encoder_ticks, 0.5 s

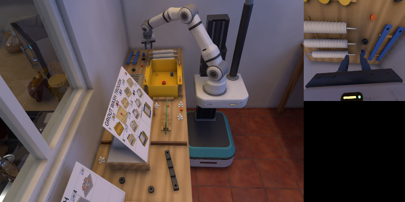R joints 123 30 89 -19 49 56, -329 -492 123, -33 -6 -94, 19 -98 -1, 33. Torso joints 360. Base. Camera 1245 -277 964, -73 -11 -67, -8 99 -8
3451,2389,3059,1835,2609,2689,33,360,0,0,2048

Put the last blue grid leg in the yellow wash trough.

3499,2525,2890,1930,2575,2373,33,360,0,0,2048
